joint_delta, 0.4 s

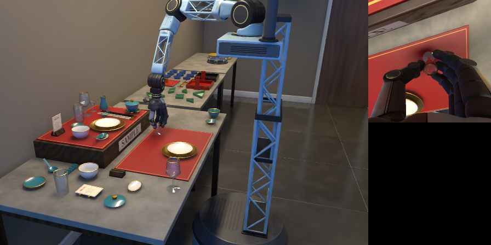R joints 29 86 32 108 70 -36 17, 559 14 75, 0 -2 -100, -34 -94 2, 22, tips 0 -22 176, 30 15 177, 0 23 179, -30 15 177. Torso joints 900. Base. Camera -96 1778 826, 25 -90 -37, -96 -27 2

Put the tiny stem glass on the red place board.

R502501500499501505496502t500499500i500500500m500501500r500500500 B500500500
